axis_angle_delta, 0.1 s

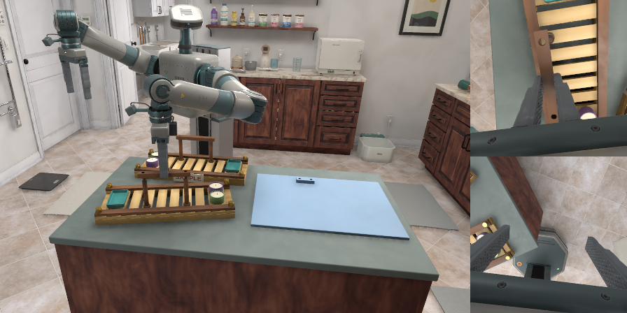R 603 1 318, 0 0 -100, 0 -100 0, 128. L 618 527 163, 0 0 -100, -67 -75 0, 19. Base. Camera 1192 1304 636, -70 -59 -40, -66 75 2

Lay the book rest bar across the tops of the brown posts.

right position: 0.0 0.0 0.0; rotation: -0.58 -0.82 0.03 0.1
left position: -0.5 -0.6 0.0; rotation: -0.62 0.62 0.47 0.1; gripper: 0.0
base: 0.0 0.0 0.0
